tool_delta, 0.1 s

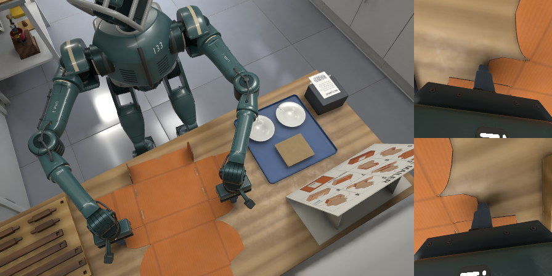R -320 1105 180, 4 100 -9, -93 0 -37, 0. L 62 1108 323, 3 99 -9, -93 0 -37, 0. Base. Camera 1121, -3 89 46, 100 3 0

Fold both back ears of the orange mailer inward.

R503493479515500501500 L500502502499500500501 B500500500
